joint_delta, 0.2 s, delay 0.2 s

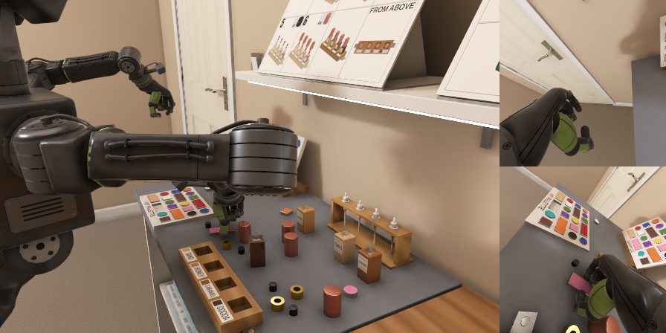R joints 94 54 -115 124 -112 34 -161, 390 -113 1, 0 0 -100, 50 86 0, 11, tips 17 29 106, 17 66 107, 6 43 73, -10 41 65, -21 39 58. L joints 131 71 -116 111 73 -80 64, 480 378 211, 0 0 -100, -91 -42 0, 17, tips 17 -24 106, 17 -70 107, 6 -43 74, -10 -40 66, -21 -39 60. Torso joints 315. Base. Camera -54 -845 448, 56 77 -31, 80 -60 -4

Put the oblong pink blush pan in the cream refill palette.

R510503503503515506493489t501505499i500495499m500500496r500500496l501500497 L500500500500500500500501t500500500i500500500m500500499r500500500l500500500 B500500500
